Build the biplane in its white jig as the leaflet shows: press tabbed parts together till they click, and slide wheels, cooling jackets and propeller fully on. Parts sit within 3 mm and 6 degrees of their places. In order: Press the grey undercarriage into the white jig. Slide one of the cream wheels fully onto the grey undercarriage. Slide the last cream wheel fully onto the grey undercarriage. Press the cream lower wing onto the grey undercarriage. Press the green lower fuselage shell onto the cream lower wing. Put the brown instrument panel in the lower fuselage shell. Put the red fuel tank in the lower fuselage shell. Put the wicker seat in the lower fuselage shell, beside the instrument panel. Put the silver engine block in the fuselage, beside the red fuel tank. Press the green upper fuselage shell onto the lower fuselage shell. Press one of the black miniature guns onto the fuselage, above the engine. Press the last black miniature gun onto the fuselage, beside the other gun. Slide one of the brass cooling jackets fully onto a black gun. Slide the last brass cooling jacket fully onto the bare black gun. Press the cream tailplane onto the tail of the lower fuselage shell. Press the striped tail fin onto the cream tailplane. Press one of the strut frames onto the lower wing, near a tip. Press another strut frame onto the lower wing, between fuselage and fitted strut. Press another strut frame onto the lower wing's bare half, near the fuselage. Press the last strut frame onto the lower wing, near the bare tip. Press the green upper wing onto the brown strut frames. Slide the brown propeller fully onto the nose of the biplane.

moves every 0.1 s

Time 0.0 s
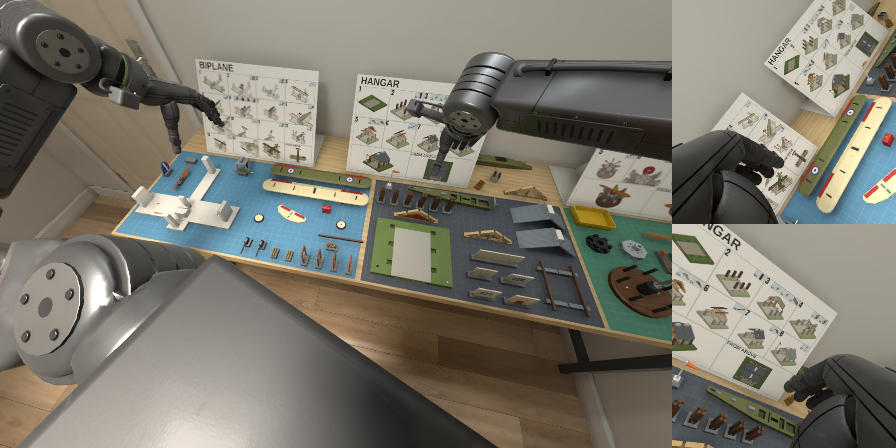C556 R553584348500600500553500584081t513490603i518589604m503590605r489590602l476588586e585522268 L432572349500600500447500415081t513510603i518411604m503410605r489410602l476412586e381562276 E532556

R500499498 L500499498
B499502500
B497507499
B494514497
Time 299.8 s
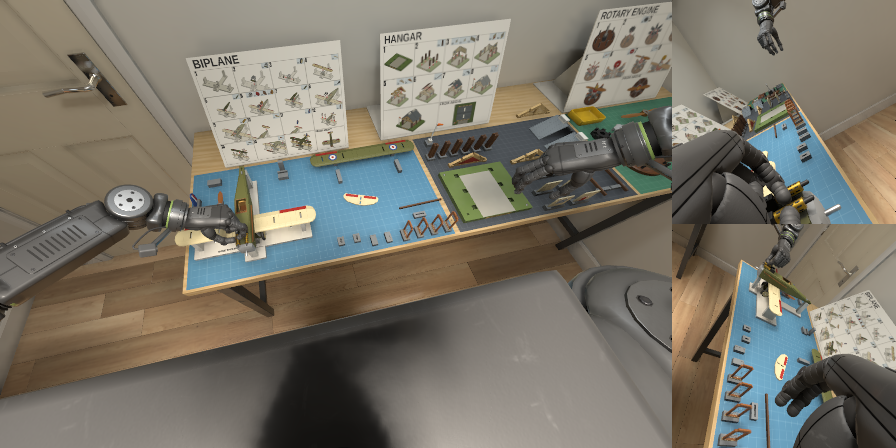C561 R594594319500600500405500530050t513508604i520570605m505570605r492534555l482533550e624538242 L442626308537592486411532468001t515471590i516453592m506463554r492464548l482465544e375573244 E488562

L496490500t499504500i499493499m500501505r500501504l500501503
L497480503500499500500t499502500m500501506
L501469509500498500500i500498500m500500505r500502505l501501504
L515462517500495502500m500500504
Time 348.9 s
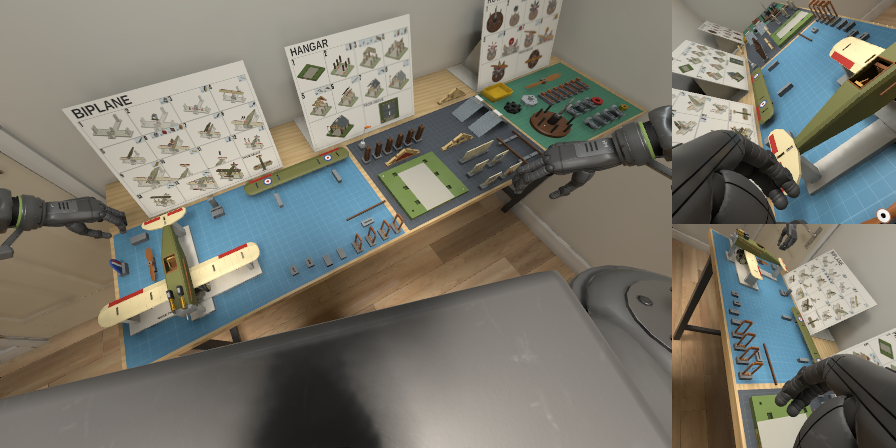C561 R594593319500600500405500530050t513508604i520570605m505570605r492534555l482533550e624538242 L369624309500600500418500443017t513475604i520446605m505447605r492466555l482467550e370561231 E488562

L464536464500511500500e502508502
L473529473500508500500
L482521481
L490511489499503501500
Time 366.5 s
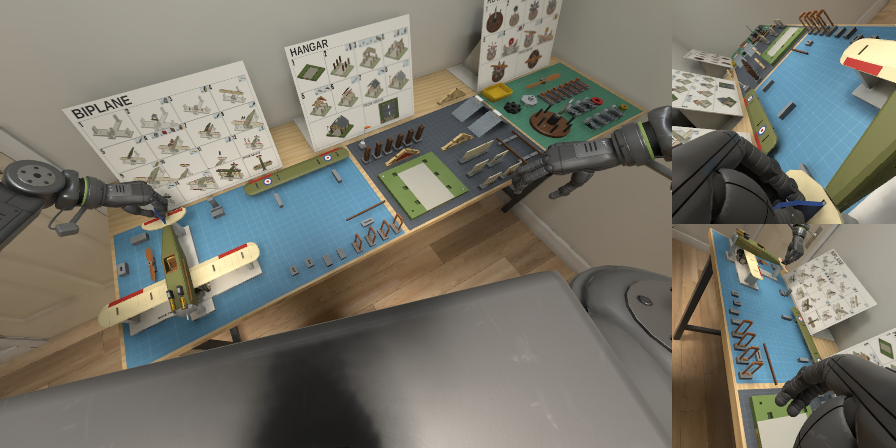C561 R594594319500600500405500530050t513508604i520570605m505570605r492534555l482533550e624538242 L389627325502600506411505454000t513467604i520457605m506457605r492464547l481465543e373567243 E488562

hold
hold
hold
hold
L500498499
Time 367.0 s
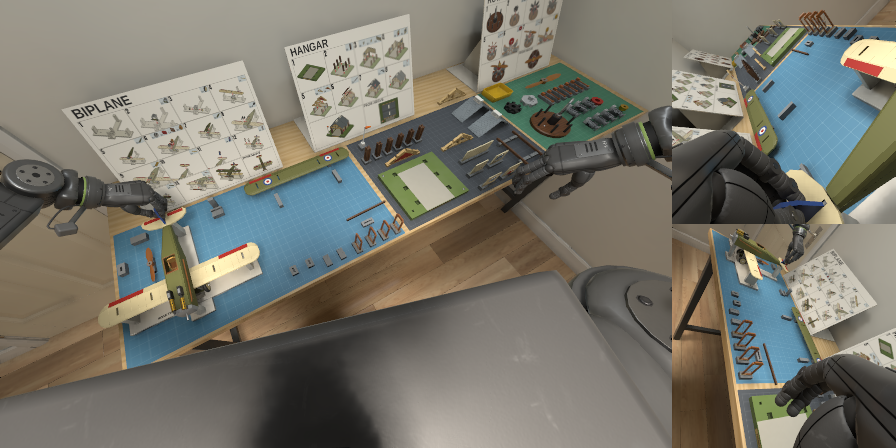C561 R594594318500600500405501530050t513508604i520570605m505570605r492534555l482533550e624538242 L389627325502600506411505454000t513467604i520457605m506457605r492464547l481465543e373567243 E488562

hold
hold
hold
hold
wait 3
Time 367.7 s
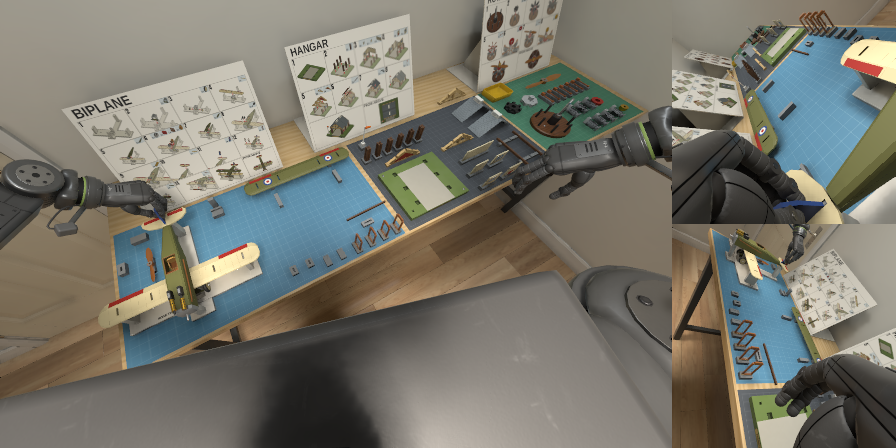C561 R594594318500600500405501530050t513508604i520570605m505570605r492534555l482533550e624538242 L389627325502600506411505454000t513467604i520457605m506457605r492464547l481465543e373567243 E488562

hold
hold
hold
hold
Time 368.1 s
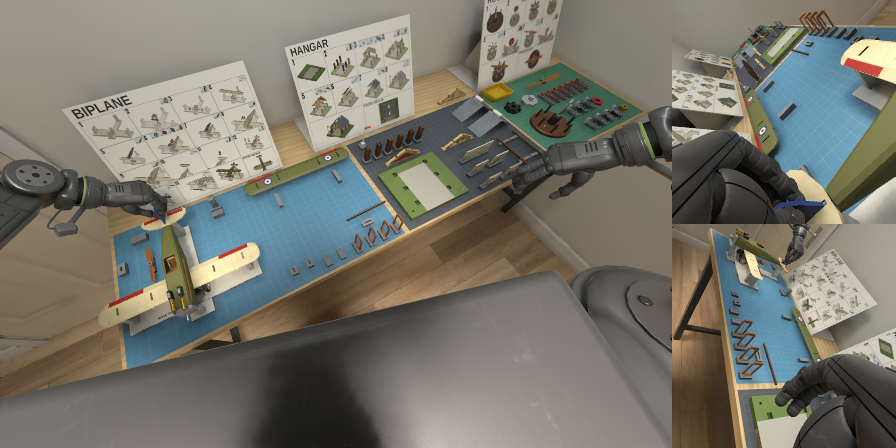C561 R594594318500600500405501530050t513508604i520570605m505570605r492534555l482533550e624538242 L389627325502600506411505454000t513467604i520457605m506457605r492464547l481465543e373567243 E488562

hold
hold
hold
hold
hold
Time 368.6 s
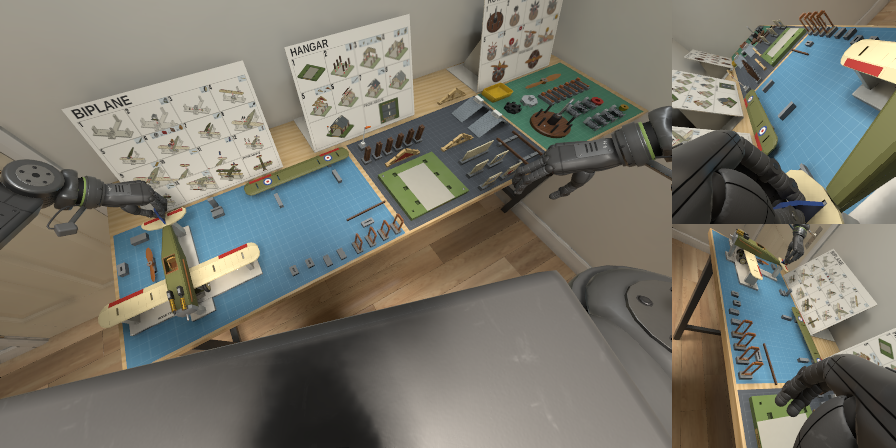C561 R594594318500600500405501530050t513508604i520570605m505570605r492534555l482533550e624538242 L389627325502600506411505454000t513467604i520457605m506457605r492464547l481465543e373567243 E488562

hold
hold
hold
L500499499t505465479i495518490m498518488
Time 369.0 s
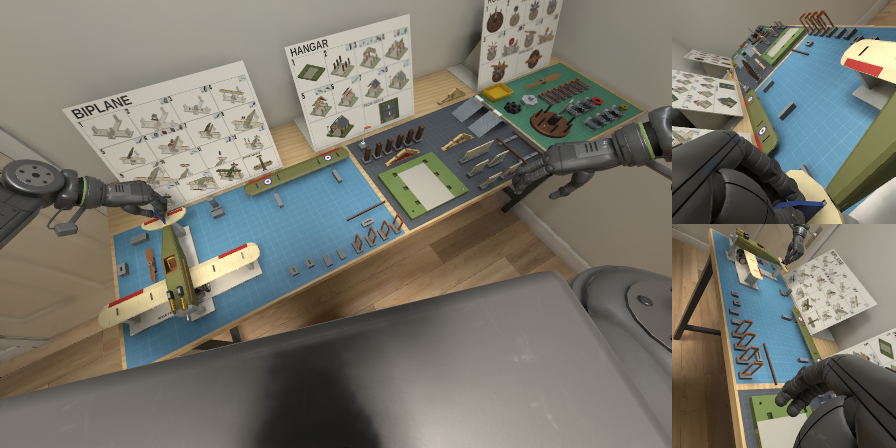C561 R594594318500600500405501530050t513508604i520570605m505570605r492534555l482533550e624538242 L389627325502600506411505454000t513467604i520457605m506457605r492464547l481465543e373567243 E488562

L500500499t502483493i498509497m499509496
Lt500501500i501500500m501500500
L500499499t500501500i500499500m500499500
L500494498t500501499i499498499m500498499
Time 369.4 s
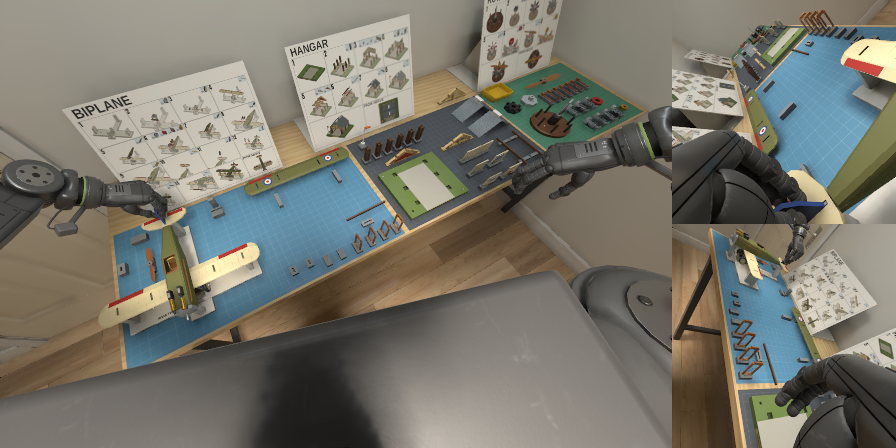C561 R594594318500600500405501530050t513508604i520570605m505570605r492534555l482533550e624538242 L389627325502600506411505454002t513470604i521456606m506456606r492464547l481465543e373567243 E488562

L500488498t500501499i499498499m500498499
L500479499t500503500i500496500m500496500
L500472499t500506500i500493500m499493500r500502502l501502502e496487497
L500473499t500504500r500501503l501503503
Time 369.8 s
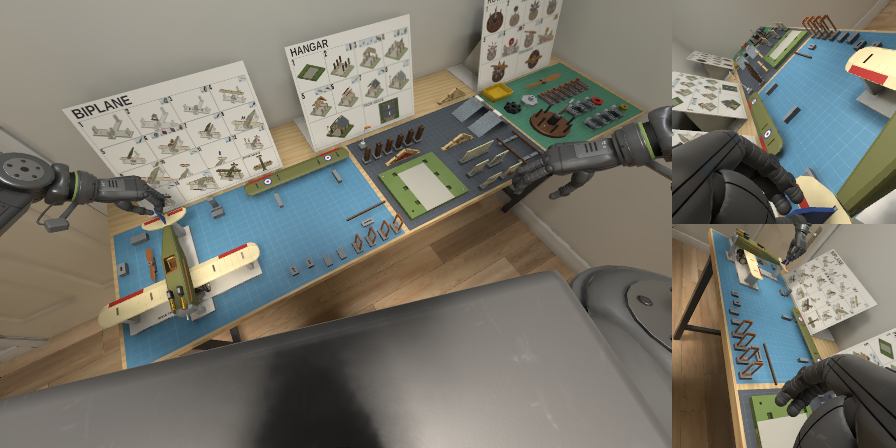C561 R594594318500600500405501530050t513508604i520570605m505570605r492534555l482533550e624538242 L389622325502600507411505454009t513473604i520451605m506451605r492464548l482465543e372565242 E488562

L500478499t500501500r500502506l500501503
L500486499l500500502
Lr500500503l500500502
Lr500500502
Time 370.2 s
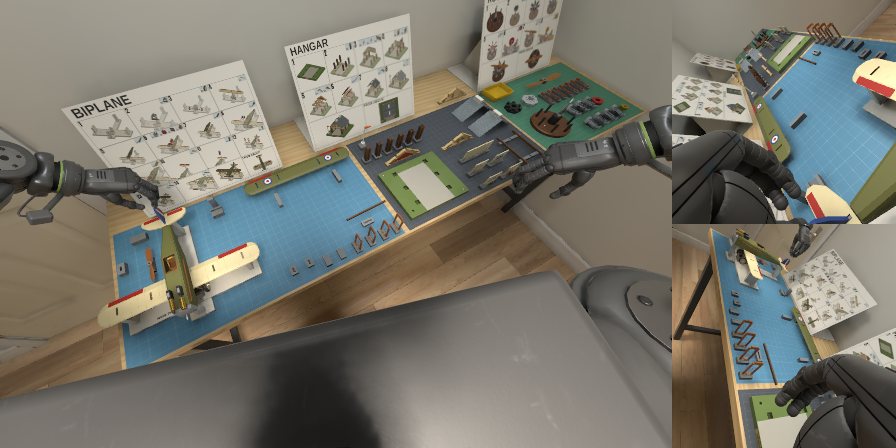C561 R594593319500600500405501530050t513508604i520570605m505570605r492534555l482533550e624538242 L389616325502600506411504454014t513474604i520447605m505447605r492466553l482467546e371562241 E488562

hold
Lr500500502l500500501
Ll500500501
Lt500501501i500498501
Lt499509502i499489502m499505497
Lt500522502i497477502m499515480l501500501
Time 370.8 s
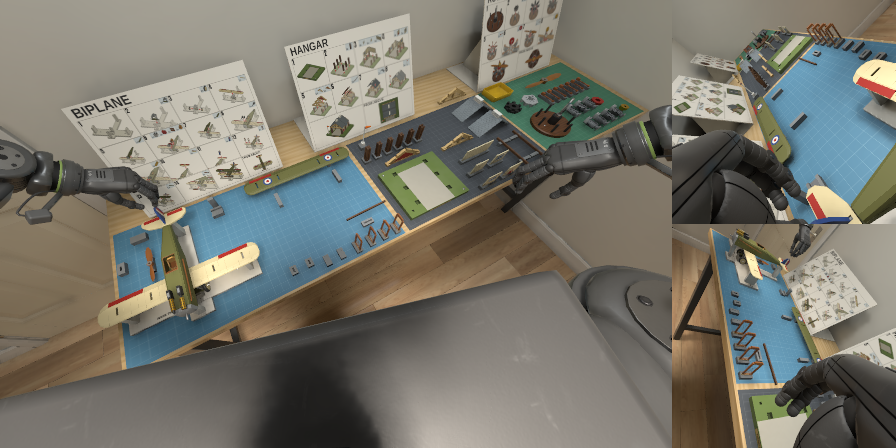C561 R594593319500600500405501530050t513508604i520570605m505570605r492534555l482533550e624538242 L389616325502600506411505454018t513476605i520444606m505448604r492466556l482467548e371562241 E488562

Lt500530500i494470499m500515468
Lt500528497i495475496m501508467l500500501
Lt500517497i495487497m501502480l500500501
Lm500501492
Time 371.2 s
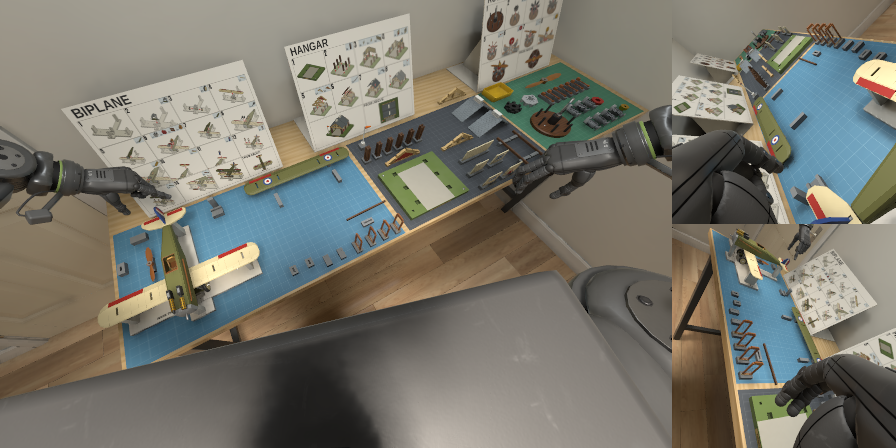C561 R594593318500600500405501530050t513508604i520570605m505570605r492534555l482533550e624538242 L389616325502600506411505454057t512508604i514414605m505463567r492466556l482467549e371562241 E488562

Li499497499m500500495
hold
L502499496t500496501i500509501
L505499491i500505501
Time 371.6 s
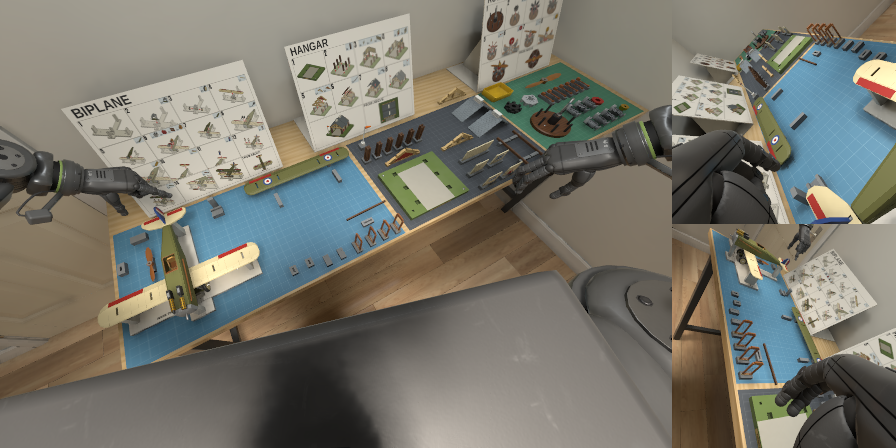C561 R594593319500600500405501530050t513508604i520570605m505570605r492534555l482533550e624538242 L389616325502600506411505454061t512510603i513411604m505463563r492466556l482467550e371562241 E488562

L510499482t500494501i500504501
L515499472499500500500t500494500i500505500
L520499464t500495500
L523499459498499500500t500496500i500505500
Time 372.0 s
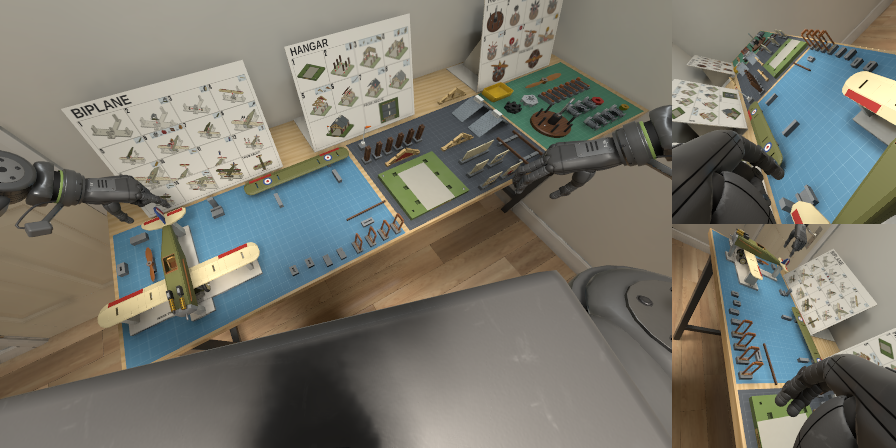C561 R594593318500600500405501530050t513508604i520570605m505570605r492534555l482533550e624538242 L393615318501600506411504454047t513502604i513422605m505463562r492466556l482467550e370560234 E488562

L524499456t500495500i500505500
L525499456498499500500t500495500i500506500
L525499456498500500500t500495500
L525499456498500500500t500496500i500505500
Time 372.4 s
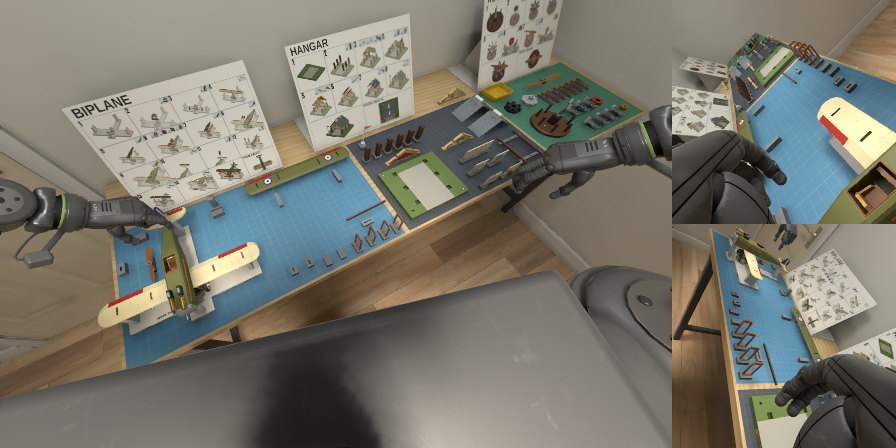C561 R594593319500600500405500530050t513508604i520570605m505570605r492534555l482533550e624538242 L401615305500600505412503453038t513496604i513428605m505463562r492466556l482467550e369554223 E488562

L525499456498500500500t500496500i500505500
L525499455498500500500t500496500i500505500
L525499455498500500500t500496500i500505500
L525500456498500500500t500496500i500505500
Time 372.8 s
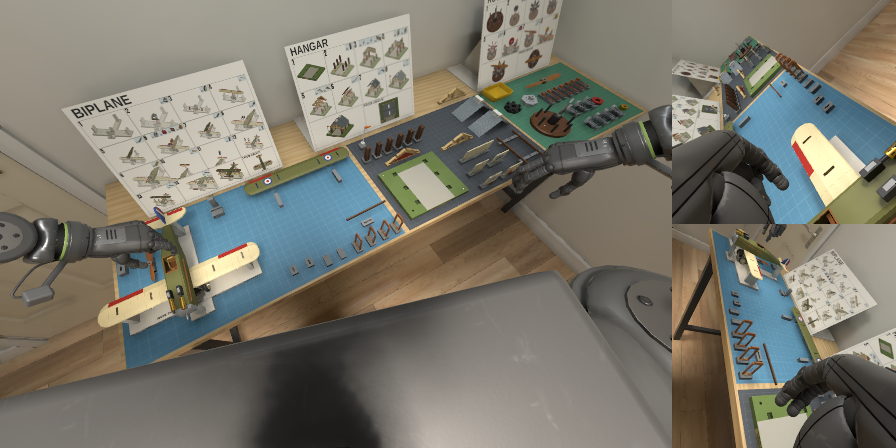C561 R594593319500600500405501530050t513508604i520570605m505570605r492534555l482533550e624538242 L409615291500600503412501452030t512491604i513434605m505463562r492466556l482467550e369547213 E488562

L525501456t500496500i500505500
L525504457498500500500t500496500i499505500
L524507458t500496500i500505500
L523510459t500496500i500505500
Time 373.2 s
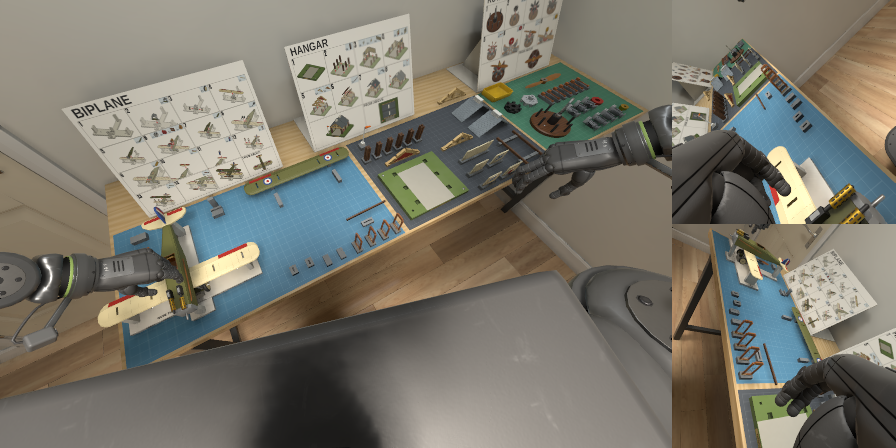C561 R594593319500600500405501530050t513508604i520570605m505570605r492534555l482533550e624538242 L417616277499600501412500452023t513487604i513440605m505463562r492466556l482467550e371540206 E488562

L521511463t500495500i500505500e506488486
L517510470499500500500t500495500i500505500
L511507480t500495500i500505500
Lt500495500i500505500
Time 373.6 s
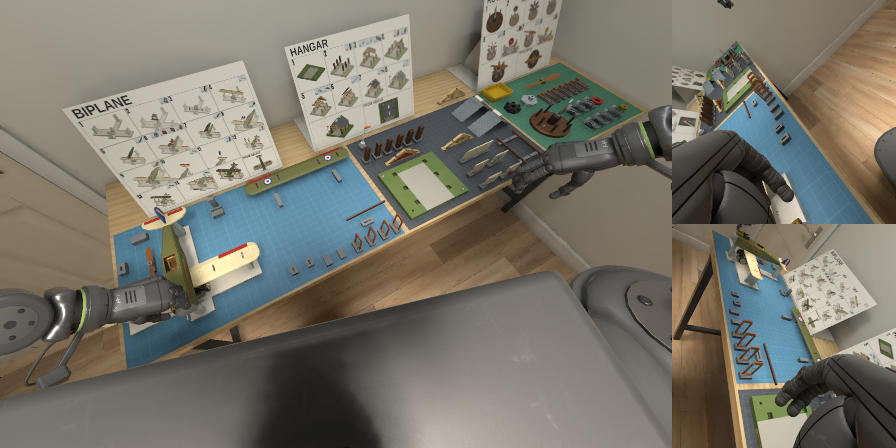C561 R594594319500600500405500530050t513508604i520570605m505570605r492534555l482533550e624538243 L423620267499600501412499452014t513481605i513446606m505463562r492466556l482467550e373536202 E488562

Lt500495500i500505500
Lt500495500i501505500
Lt500495500
Lt500495500i500502500
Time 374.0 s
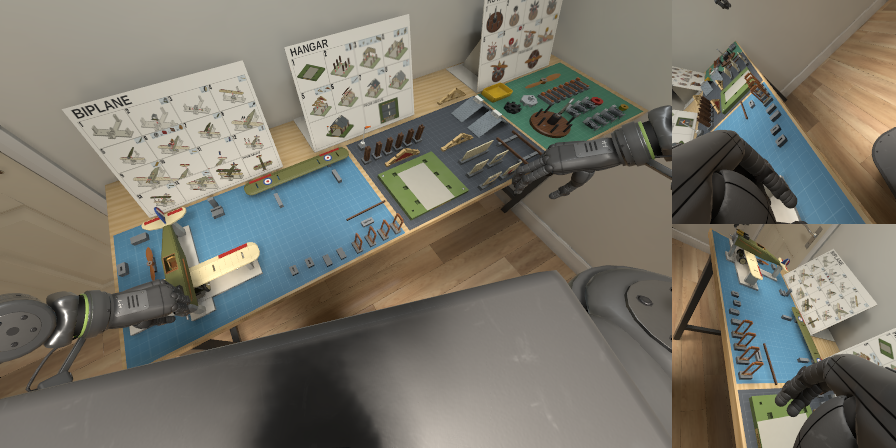C561 R594594319500600500405500530050t513508604i520570605m505570605r492534555l482533550e624538242 L423620266499600500412499452006t513475605i514452606m505463562r492466556l482467550e373536202 E488562

Lt500495500
Lt500495500
L500501500t500494498i501506498r500500499
L500504500t500498500i500501500r500501500
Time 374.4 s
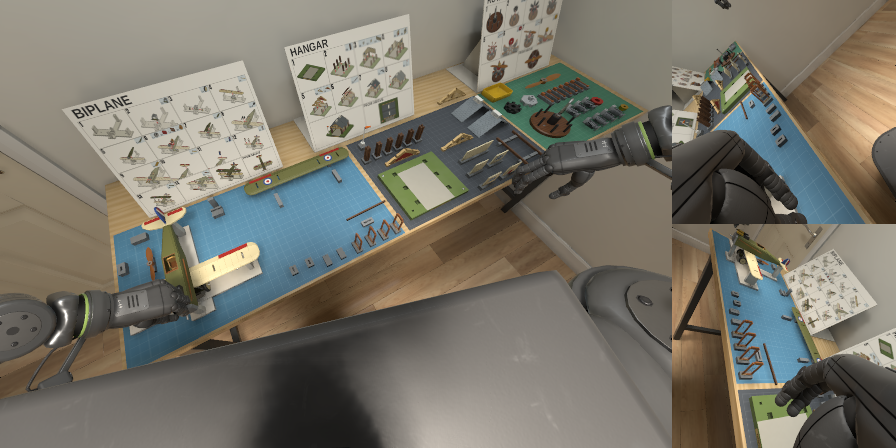C561 R594594319500600500405500530050t513508604i520570605m505570605r492534555l482533550e624538242 L423620266499600500412499452000t513469604i514454605m505463562r492466555l482467550e373536202 E488562

L500506501i500499500
L500507501499499500500
L500508501
L499508501
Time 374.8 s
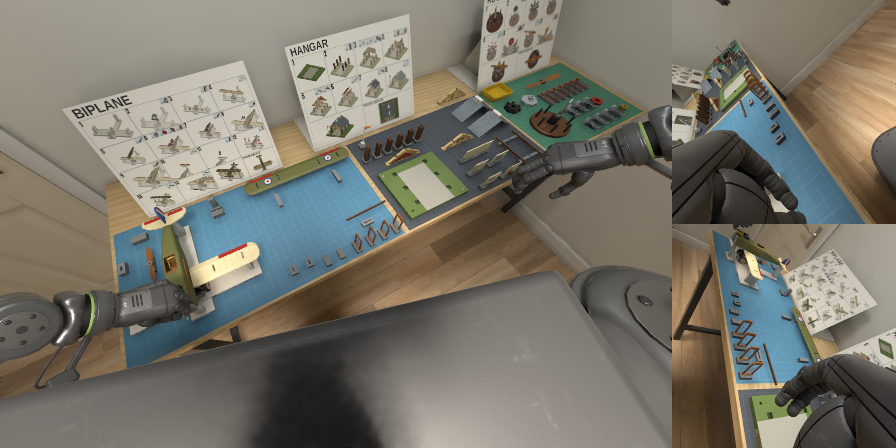C561 R594594319500600500405500530050t513508604i520570605m505570605r492534555l482533550e624538242 L424622266499600500412499452000t513469605i514453605m505463562r492467556l482467550e372538204 E488562

L499507501
hold
hold
hold
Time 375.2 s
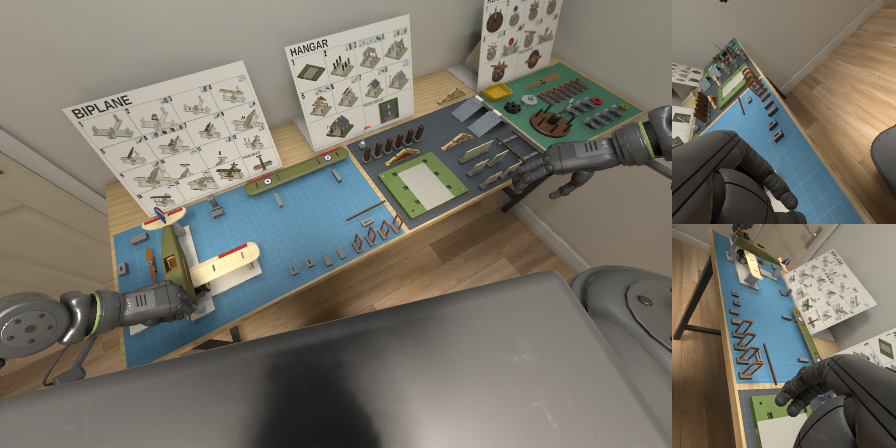C561 R594594319500600500405500530050t513508604i520570605m505570605r492534555l482533550e624538242 L423624267499600499413499451000t513469605i514453605m505463562r492467556l482467550e372539205 E488562

hold
L499499501500496499500
L498499502500494499500
L497499503500493499500
L497499504500495500500
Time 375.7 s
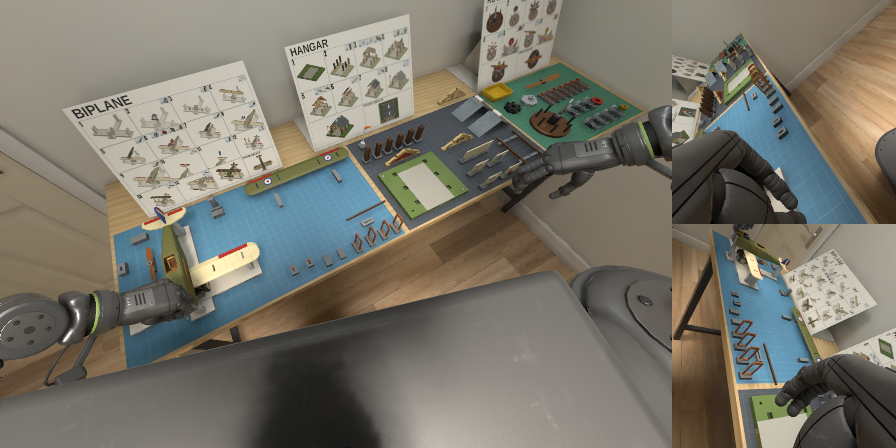C561 R594594319500600500405500530050t513508604i520570605m505570605r492534555l482533550e624538242 L423624267500600499415499447000t513469605i514453605m505463562r492467556l482467550e372539204 E488562

L497499504
L498499504500498500500
L498500504
L498500504
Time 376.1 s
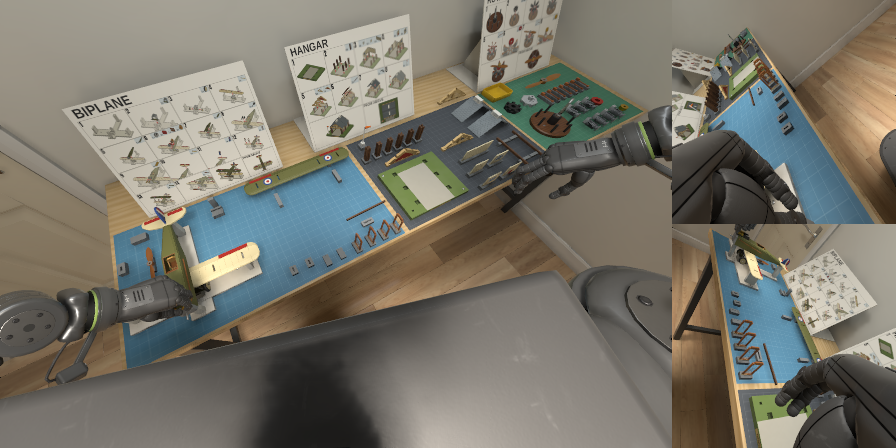C561 R594594319500600500405500530050t513508604i520570605m505570605r492534555l482533550e624538242 L422624269500600499417499445000t513469605i514453605m505463562r492467556l482467550e372539205 E488562

L498500503
L498500503
L498500502
L498500502
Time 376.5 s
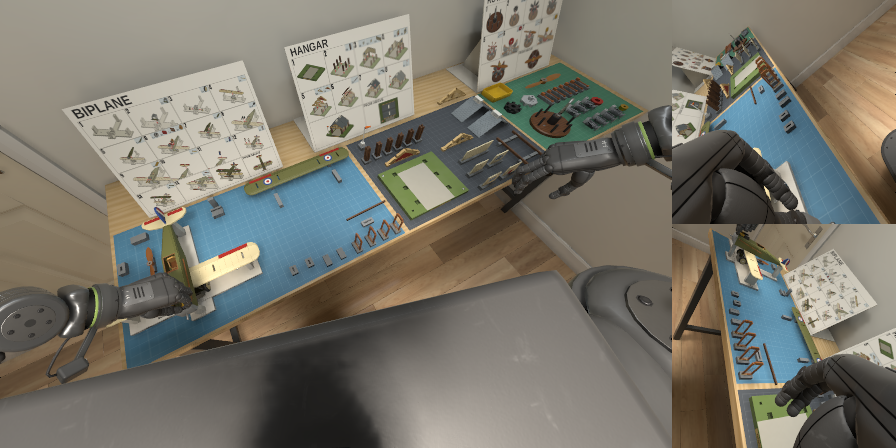C561 R594594319500600500405500530050t513508604i520570605m505570605r492534555l482533550e624538242 L422624270500600499417499445000t513469605i514453605m505463562r492467556l482467550e372540205 E488562

hold
hold
hold
hold
L500500499
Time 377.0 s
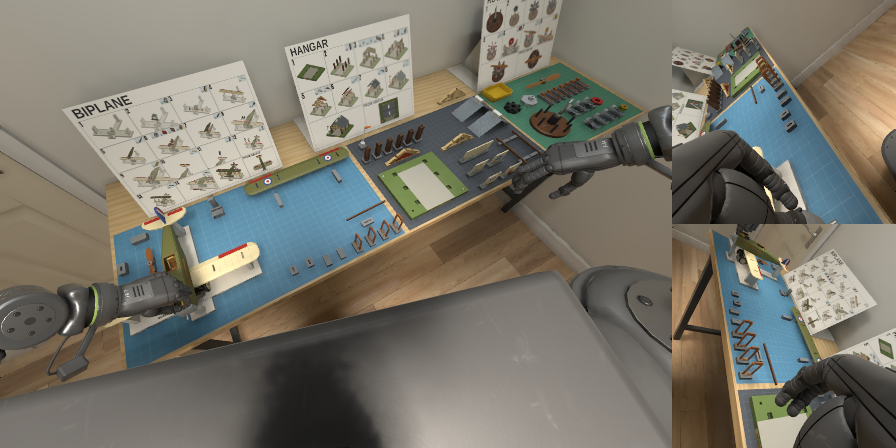C561 R594594319500600500405500530050t513508604i520570605m505570605r492534555l482533550e624538242 L421624271500600499417499445000t513469605i514453605m505463562r492467556l482467550e372540205 E488562

L500500498
L501500497
L502499495
L501496493
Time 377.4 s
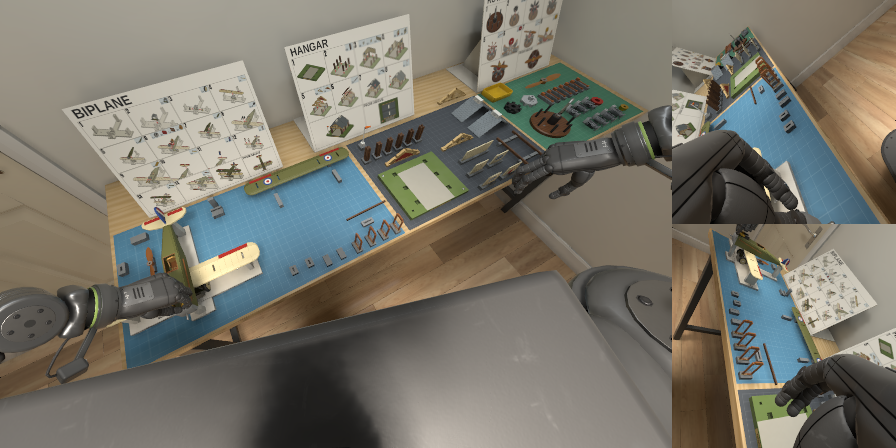C561 R594594319500600500405501530050t513508604i520570605m505570605r492534555l482533550e624538242 L422624270500600499417499445000t513469605i514453605m505463562r492467556l482467550e372539205 E488562

L500492491
L496483490
L492476490
L490475491
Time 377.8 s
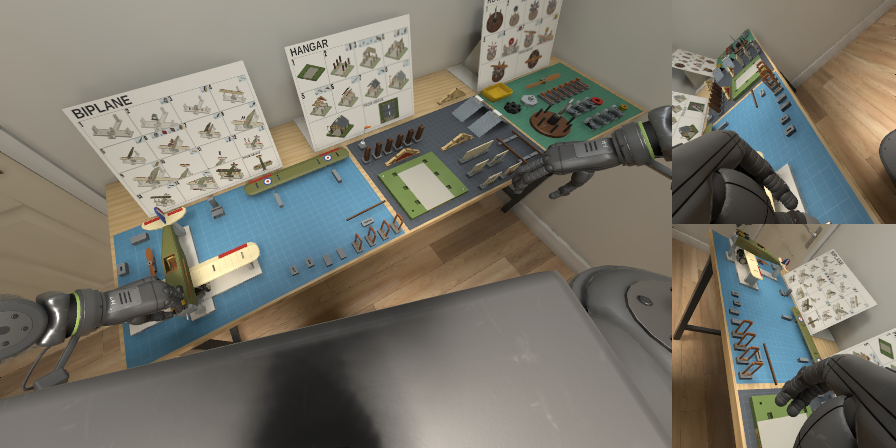C561 R594594319500600500405501530050t513508604i520570605m505570605r492534555l482533550e624538242 L420618267500600499417499444000t513469605i514453605m505463562r492467556l482467550e374535201 E488562

L492479493
L495486495
hold
hold
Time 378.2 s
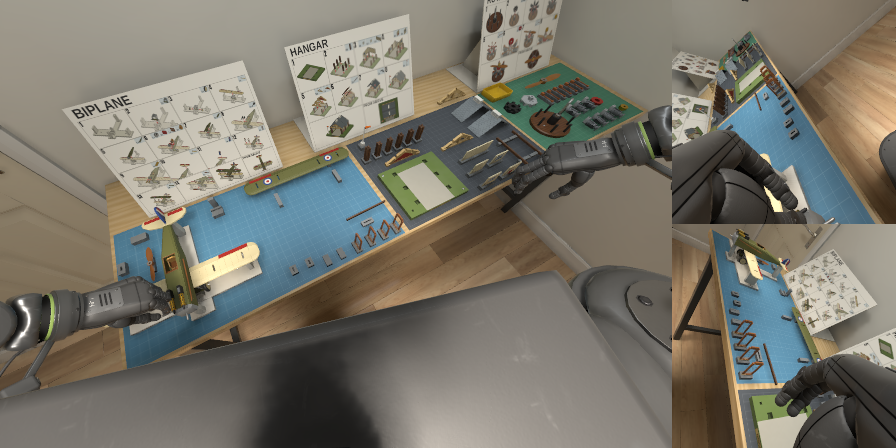C561 R594594319500600500405500530050t513508604i520570605m505570605r492534555l482533550e624538243 L419614265500600499417499445000t513469605i514453605m505463562r492467556l482467550e376531197 E488562

hold
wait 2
L500500499t499504501i500494502m500500504
Lt499517502i500481503m499498517
Lt500531501i503468501m499480535
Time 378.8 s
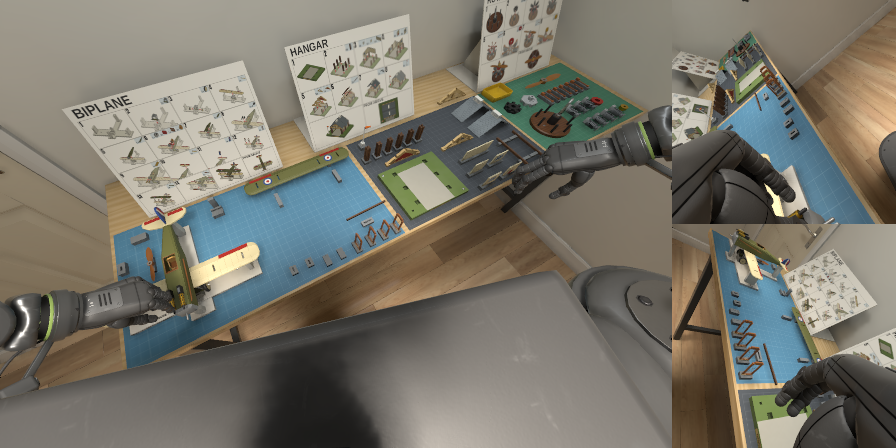C561 R594594319500600500405500530050t513508604i520570605m505570605r492534555l482533550e624538242 L419614265500600499417499445015t512479606i513440608m504463574r492467556l482467550e376531196 E488562

Lt500535498i504466497m500454537
Lt501526496i505477496m501455523
Li504489497m501467507
Lm501485500
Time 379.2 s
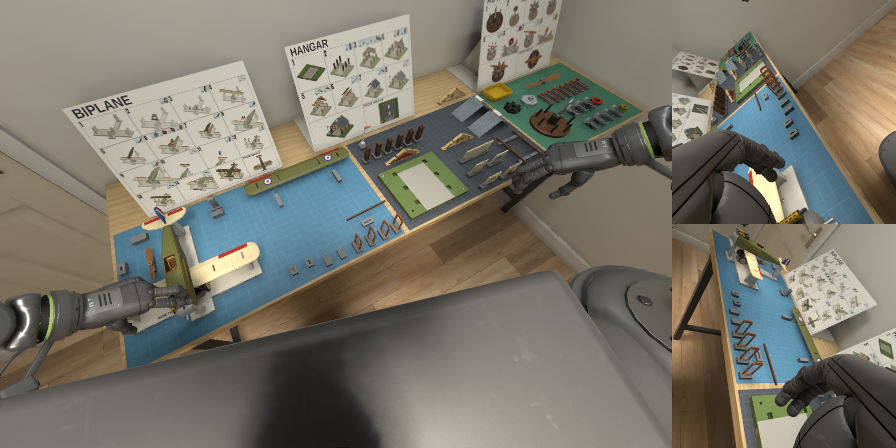C561 R594594319500600500405500530050t513508604i520570605m505570605r492534555l482533550e624538242 L419614265500600499417499445081t513509604i519412605m505417606r492467556l482467550e376531196 E488562

hold
hold
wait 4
L504501504t500491502i500503501m500503500
L509503509t500485502i500509501m500509500
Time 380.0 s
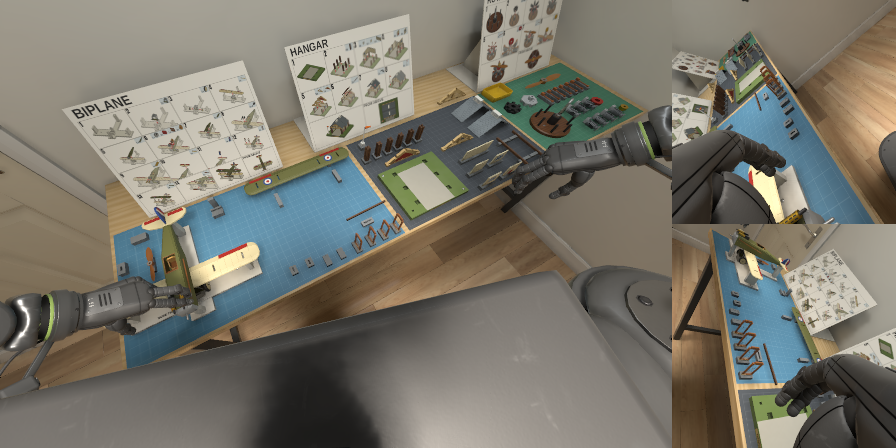C561 R594594319500600500405500530050t513508604i520570605m505570605r492534555l482533550e624538242 L419614266500600499417499445081t513509603i520412605m506411605r492467556l482467550e376531197 E488562

L518506519501501500500t499484501i500512500m500512500
L526508529t499488500i500510500m500512500
L537511540t500490500i500509500m500512500
L544513548500501500500t500488500i500512500m500512500
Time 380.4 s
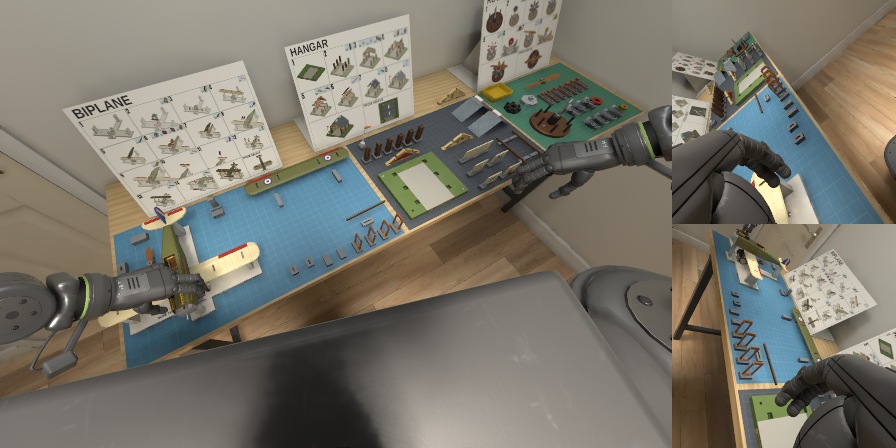C561 R594594319500600500405500530050t513508604i520570605m505570605r492534555l482533550e624538243 L426617274500600499416499446053t512491605i519426606m505426605r492467556l482467550e371540207 E488562

L549515554501501500500t500485500m500512500
L552515555501501500500t500488500i500510500m500512500
L555514554501501500500t500491500i500512500m500512500e511566576
L558512549501502500500t500496500i500511500m500505500
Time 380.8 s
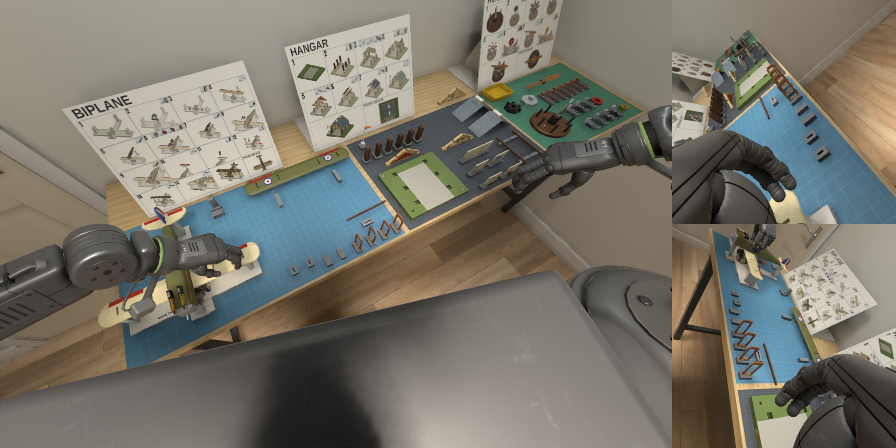C561 R594594319501600500405501530050t513508604i520570605m505570605r492534555l482533550e624538242 L440621288500600498415499447026t512478605i519438606m505439605r492467556l482467550e370563229 E488562

L563509540t500497500m500506500
L568507532502502500500t500496499i500503499m500503499r500499500
L572505524502502500500t501488496i500505498m500507497r500500498l500500498
L575504519502502500500t500501500i501500500m500501500r499500500l500500501
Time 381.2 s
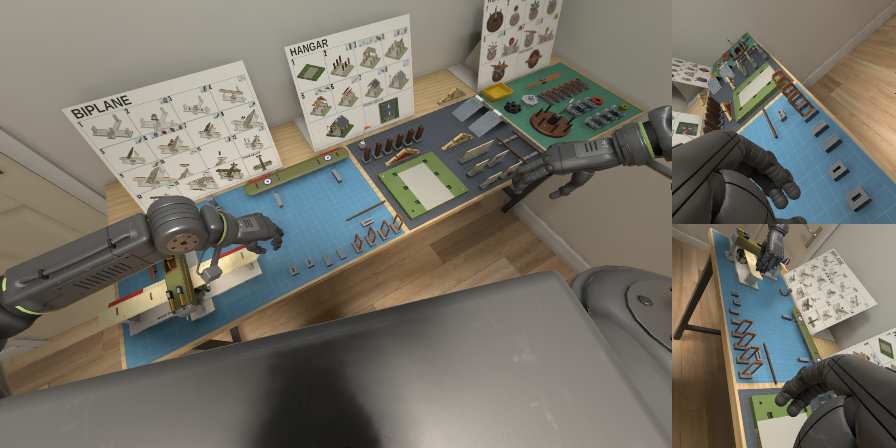C561 R594594319500600500405501530050t513508604i520570605m505570605r492534555l482533550e624538242 L463625303500600499414499449010t513470604i519449605m505448604r492466555l482467549e380579251 E488562

L576503517501502500500t500504501m500500501l500500501
L577502516501503500500i500498501r500500501
L577502516e563522552
L575502515501503500500
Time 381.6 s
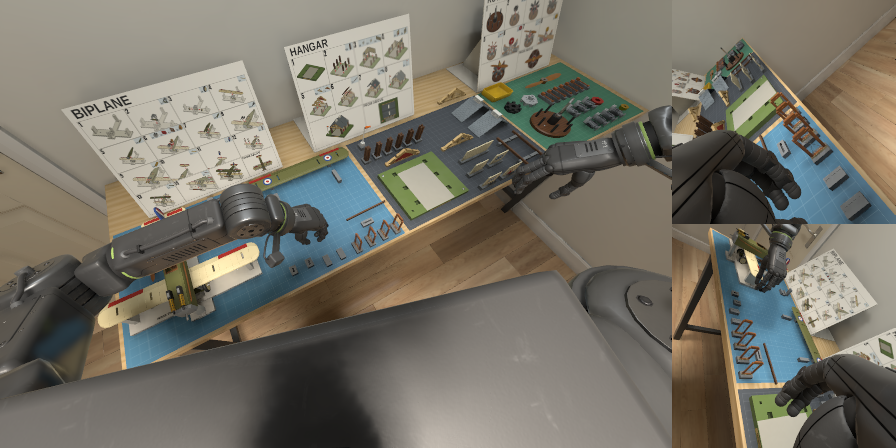C561 R594594318500600500405501530050t513508604i520570605m505570605r492534555l482533550e624538242 L487626309500600499413499451014t513474605i520447605m505447605r492467556l482467550e398590270 E488562

L569502514
L560501512501502500500
L545501508
L530501505
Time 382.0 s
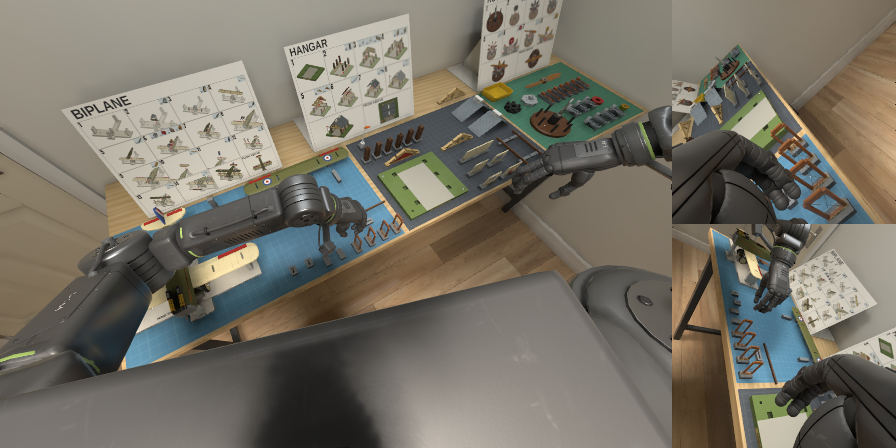C561 R593594318500600500405501530050t513508604i520570605m505570605r492534555l482533550e624538242 L506627313499600499412499452014t513474605i520447605m505447605r492467556l482467550e416593280 E488562

L516501502
L507500500501501500500
hold
hold
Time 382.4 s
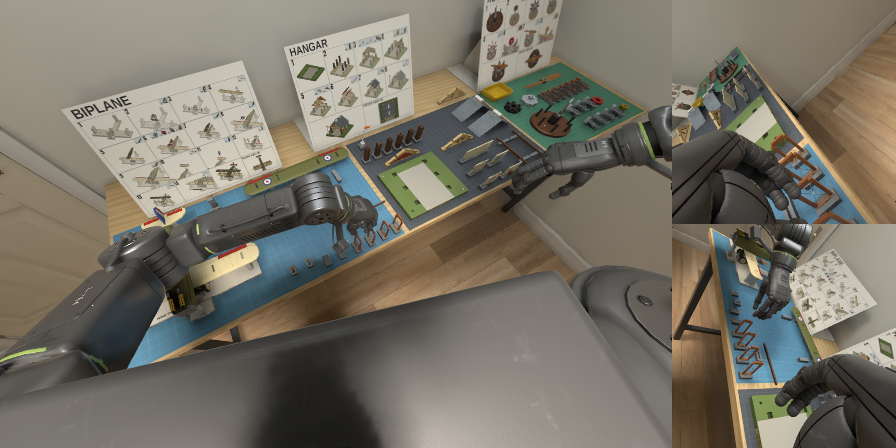C561 R593594318500600500405500530050t513508604i520570605m505570605r492534555l482533550e624538242 L512627314499600500412499453014t513474605i520447605m505447605r492467556l482467550e420594282 E488562

hold
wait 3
L498500499
hold
hold
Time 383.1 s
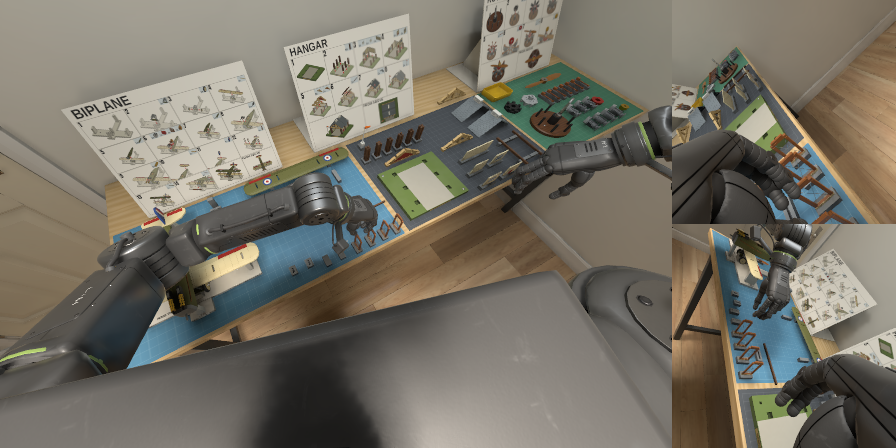C561 R593594318500600500405500530050t513508604i520570605m505570605r492534555l482533550e624538242 L512627314499600500412499453014t513474605i520447605m505447605r492467556l482467550e420594282 E488562

L499499498
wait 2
L499501499500500499500
L499503499
L499504499
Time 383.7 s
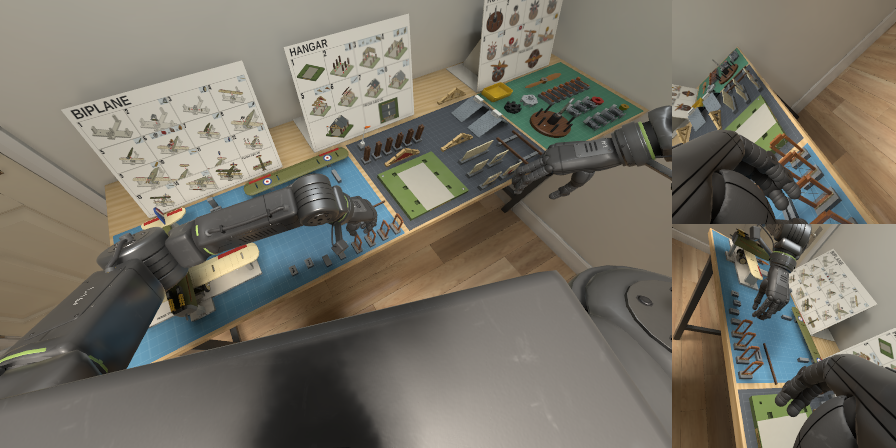C561 R593594318500600500405500530050t513508604i520570605m505570605r492534555l482533550e624538242 L511627314500600500412500453014t513474605i520447605m505447605r492467556l482467550e420594282 E488562

L500505499
L500507499501499499500
L500510499
L499514499
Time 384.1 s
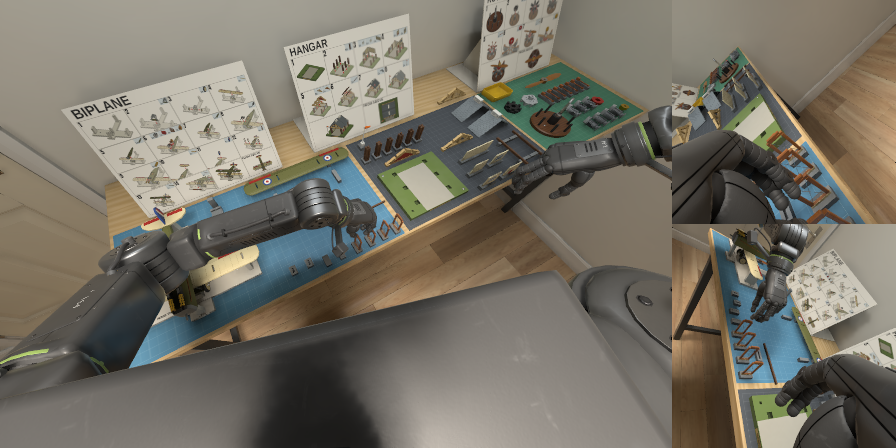C561 R593594318500600500405500530050t513508604i520570605m505570605r492534555l482533550e624538242 L512630314500600501412501453014t513474605i520447605m505447605r492467556l482467550e420595281 E488562

L499518499
L499518499
L499515499500500500500
L499510498
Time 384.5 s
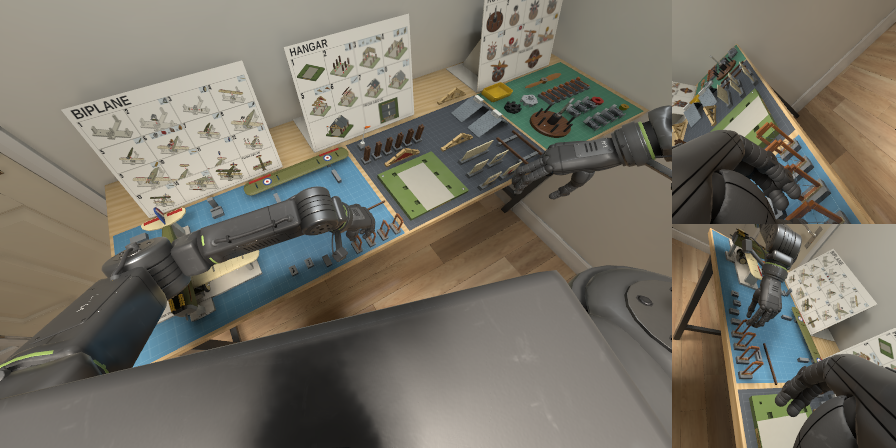C561 R593594318500600500405500530050t513508604i520570605m505570605r492534555l482533550e624538242 L512636314500600500412501453014t513474605i520447605m505447605r492467556l482467550e420597279 E488562

L499505498
hold
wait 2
Lt500494500i500505500m500505500
hold
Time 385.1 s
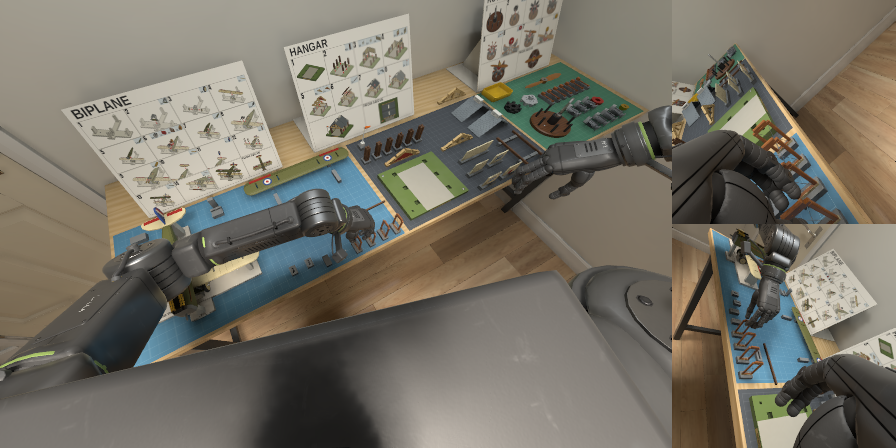C561 R593594318500600500405500530050t513508604i520570605m505570605r492534555l482533550e624538242 L512637314500600500412501453012t513473605i520448606m506448605r492467556l482467550e420598278 E488562

Lt500494500i500506500m500505500
Lt500495500i500506500m500505500
Lt500495500i500506500m500505500
Lt500498499i500503499m500501499
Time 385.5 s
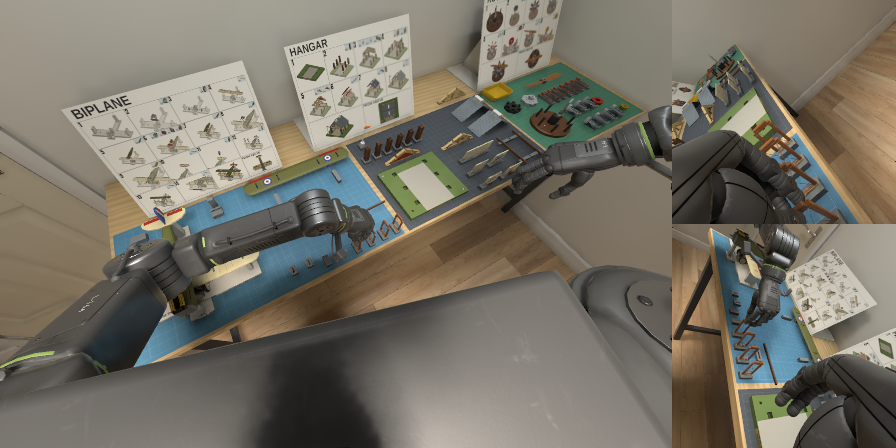C561 R593594318500600500405500530050t513508604i520570605m505570605r492534555l482533550e624538242 L512637314500600500412501453002t513468605i520454606m506454606r492467556l482467550e420598278 E488562

Lt501493497i499503498m499502498r500500499l500500499
Lt501488495i498504497m499504497r500500497l501500498
Lt502487495
Lt501487495i499505497m500505498l501500498
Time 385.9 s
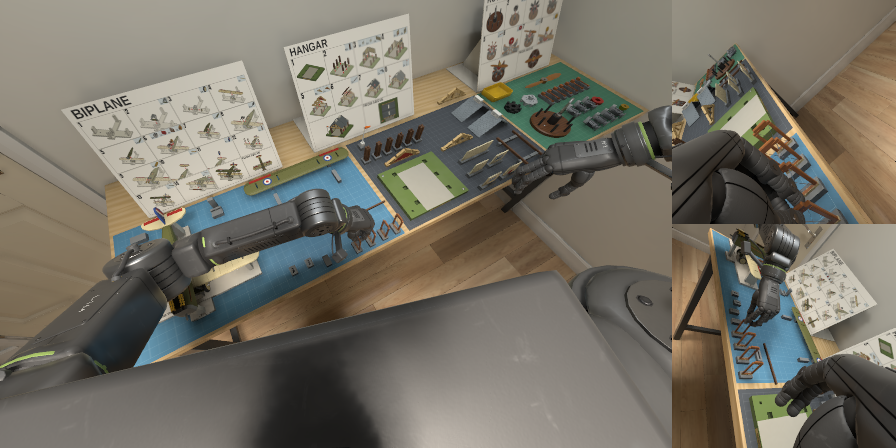C561 R593594318500600500405500530050t513508604i520570605m505570605r492534555l482533550e624538242 L512637314500600500412501453000t512468604i520455606m505455605r492467554l482467549e420598278 E488562

L499497499t501488496r500500498l500500498
L499493499i499507498r500500498l500500498
L499486499
L500479499r500500498l500500498
